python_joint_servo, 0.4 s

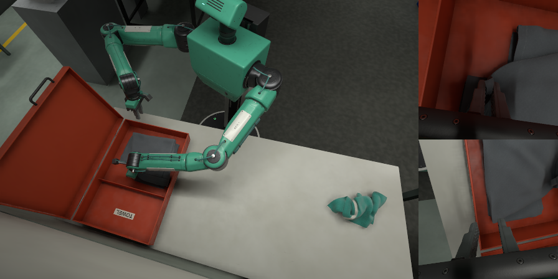R joints 87 60 -86 127 -99 83 -53, 494 -239 1001, 19 8 -98, 85 49 21, 32. L joints 75 5 -89 59 81 -60 -12, 721 -97 850, 16 -34 -93, -91 -42 0, 10. Torso joints 645. Base. Camera 714 481 1944, -32 -32 -89, -64 76 -4
right.servo_j([1.517, 1.051, -1.502, 2.221, -1.728, 1.450, -0.919])
right.gripper.move(0.032)
left.servo_j([1.310, 0.082, -1.554, 1.026, 1.420, -1.056, -0.206])
left.gripper.move(0.010)
torso.move(0.645)
base.move(0.000, 0.000, 0.000)

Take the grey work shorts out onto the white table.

left.servo_j([1.379, 0.164, -1.550, 1.186, 1.442, -1.110, -0.127])
left.gripper.move(0.005)
